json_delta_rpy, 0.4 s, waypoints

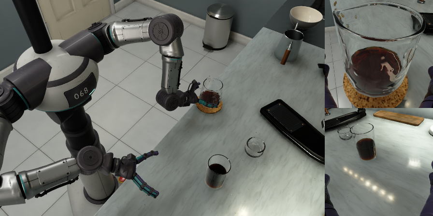R 434 -56 134, 76 56 -34, 59 -80 0, 83, tips 0 -58 91, 8 57 92, -8 57 92. L 368 327 55, 41 85 -34, 90 -43 0, 83, tips 0 58 91, 8 -58 92, -8 -57 92. Camera 638 -310 776, -38 52 -76, 80 60 1

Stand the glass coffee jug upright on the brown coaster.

{"right": {"position": {"x": -0.1, "y": 0.0, "z": -0.1}, "thumb": {"thumb_x": 0.0, "thumb_y": -0.6, "thumb_z": 0.3}, "index": {"index_x": 0.0, "index_y": 0.1, "index_z": -0.1}, "middle": {"middle_x": 0.0, "middle_y": 0.5, "middle_z": -0.6}}, "left": {"position": {"x": -20.0, "y": -42.0, "z": 56.6}, "thumb": {"thumb_x": 0.0, "thumb_y": -0.6, "thumb_z": 0.7}, "index": {"index_x": 0.0, "index_y": -0.3, "index_z": -0.2}, "middle": {"middle_x": 0.0, "middle_y": 0.1, "middle_z": 0.1}}}
